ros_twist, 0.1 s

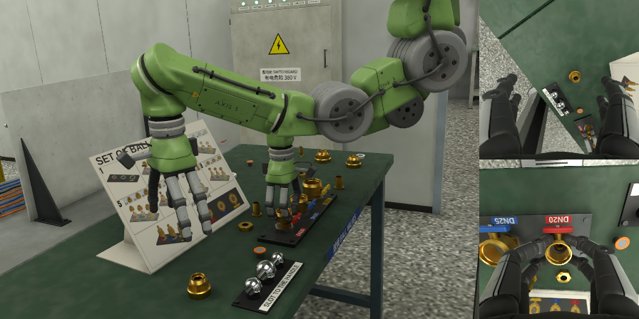R 381 44 59, 0 0 -100, 1 100 0, 14, tips 19 -15 144, 18 15 144, -18 20 145, -18 -21 146. L 414 433 214, 0 0 -100, 86 -51 0, 126, tips 18 74 147, 18 -74 147, -18 -74 147, -18 74 147. Base. Camera -46 1013 532, 47 -83 -29, -88 -47 -8

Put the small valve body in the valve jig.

right_twist: {linear: {x: 0.000, y: 0.000, z: -0.021}, angular: {x: 0.00, y: 0.00, z: 0.00}}
right_gripper: {position: 0.000}
right_thumb: {thumb_x: 0.000, thumb_y: 0.000, thumb_z: 0.000}
right_index: {index_x: 0.000, index_y: 0.000, index_z: 0.000}
right_middle: {middle_x: 0.000, middle_y: 0.000, middle_z: 0.000}
right_ring: {ring_x: 0.000, ring_y: 0.000, ring_z: 0.000}
left_twist: {linear: {x: 0.000, y: 0.000, z: 0.000}, angular: {x: 0.00, y: 0.00, z: 0.00}}
left_gripper: {position: 0.126}
left_thumb: {thumb_x: 0.000, thumb_y: 0.000, thumb_z: 0.000}
left_index: {index_x: 0.000, index_y: 0.000, index_z: 0.000}
left_middle: {middle_x: 0.000, middle_y: 0.000, middle_z: 0.000}
left_ring: {ring_x: 0.000, ring_y: 0.000, ring_z: 0.000}
cmd_vel: {linear: {x: 0.000, y: 0.000}, angular: {z: 0.00}}
